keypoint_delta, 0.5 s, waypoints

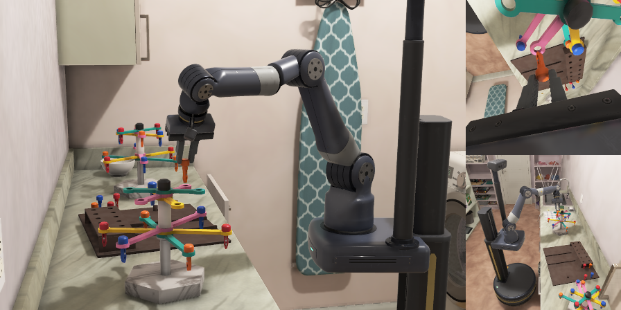R -119 316 1580, -17 87 46, -94 -1 -33, 21. Base. Camera 633, 0 19 98, 100 0 0

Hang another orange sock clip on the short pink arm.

R501533500479501492518501505 B500500500
